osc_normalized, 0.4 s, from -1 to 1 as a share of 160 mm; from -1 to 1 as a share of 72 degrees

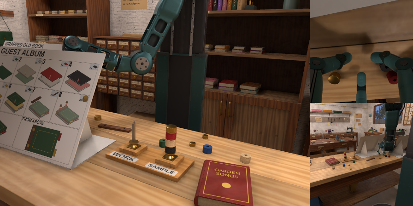R 331 -311 31, 1 -3 -100, -76 -64 1, 40, tips 0 -28 152, 24 14 152, -25 14 152. Base. Camera 1108 205 320, -93 -26 -27, -27 96 3

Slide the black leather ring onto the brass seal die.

[-0.168, -0.255, 0.063, -0.041, 0.011, -0.078, 0.50, 0.000, -0.007, 0.005, 0.015, 0.013, 0.006, -0.015, 0.013, 0.005, 0.000, 0.000, 0.000]
